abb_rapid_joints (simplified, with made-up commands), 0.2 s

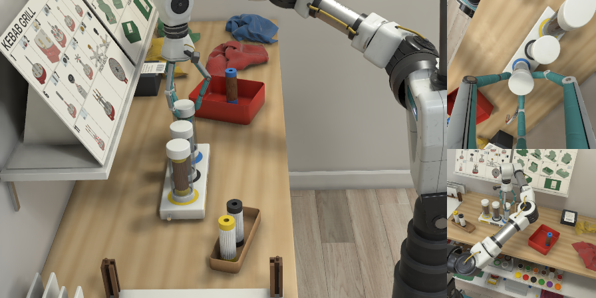R joints 122 34 -106 70 -70 97 -155, 636 -173 193, 0 0 -100, 99 14 0, 52, tips 0 -33 199, 28 16 199, -28 16 199. Torso joints 269. Base. Camera 401 1331 1042, 8 -84 -54, -100 -6 -5
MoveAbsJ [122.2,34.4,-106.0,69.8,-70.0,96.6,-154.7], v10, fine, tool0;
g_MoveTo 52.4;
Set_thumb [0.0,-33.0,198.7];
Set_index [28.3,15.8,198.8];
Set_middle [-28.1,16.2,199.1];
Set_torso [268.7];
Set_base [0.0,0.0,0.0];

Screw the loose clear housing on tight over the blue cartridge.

MoveAbsJ [121.9,34.6,-106.0,70.1,-70.1,96.2,-154.7], v20, fine, tool0;
g_MoveTo 37.7;
Set_thumb [0.0,-22.5,196.6];
Set_index [16.0,7.5,195.2];
Set_middle [-15.6,7.8,196.0];
